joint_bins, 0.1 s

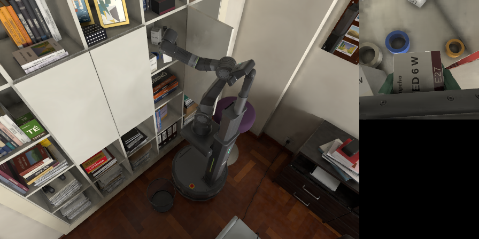R joints -27 -4 78 -29 84 47, 447 13 1353, 52 -27 -81, -39 -92 6, 59. Torso joints 447. Camera -512 827 2237, 43 -43 -79, -69 -72 2

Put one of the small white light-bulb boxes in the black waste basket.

112 125 133 123 135 135 126 128
